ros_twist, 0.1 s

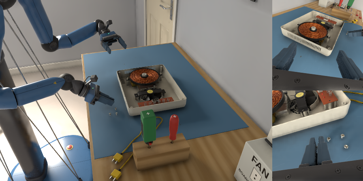R 387 -173 32, 81 -11 -58, -14 -99 -1, 8. L 486 179 139, 34 -87 -35, -93 -36 0, 94. Base. Camera 322 -1040 690, 18 80 -57, 97 -24 -3

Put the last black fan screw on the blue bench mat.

right_twist: {linear: {x: 0.002, y: 0.000, z: -0.009}, angular: {x: 0.00, y: 0.00, z: 0.00}}
right_gripper: {position: 0.023}
left_twist: {linear: {x: 0.000, y: 0.000, z: 0.000}, angular: {x: 0.00, y: 0.00, z: 0.00}}
left_gripper: {position: 0.094}
cmd_vel: {linear: {x: 0.000, y: 0.000}, angular: {z: 0.00}}
